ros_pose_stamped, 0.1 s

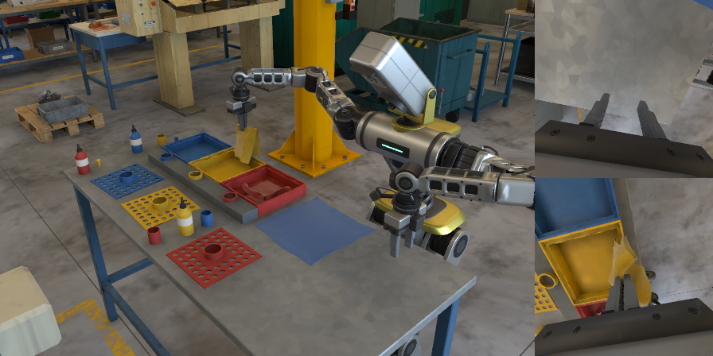R 161 -678 171, 0 0 -100, -100 1 0, 4. L 313 199 133, 0 0 -100, -100 1 0, 50. Base. Camera 1218 782 904, -55 -69 -47, -77 64 -4
right_pose: {position: {x: 0.1610, y: -0.6778, z: 0.1708}, orientation: {x: 0.705, y: -0.709, z: -0.001, w: 0.001}}
right_gripper: {position: 0.0036}
left_pose: {position: {x: 0.3133, y: 0.1990, z: 0.1328}, orientation: {x: 0.705, y: -0.710, z: 0.000, w: 0.002}}
left_gripper: {position: 0.0496}
base: {forward: 0.0000, left: 0.0000, turn_left: 0.000}

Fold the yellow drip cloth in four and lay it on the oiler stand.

right_pose: {position: {x: 0.1674, y: -0.6777, z: 0.1578}, orientation: {x: 0.705, y: -0.709, z: -0.001, w: 0.001}}
right_gripper: {position: 0.0057}
left_pose: {position: {x: 0.3134, y: 0.1988, z: 0.1329}, orientation: {x: 0.705, y: -0.710, z: 0.000, w: 0.002}}
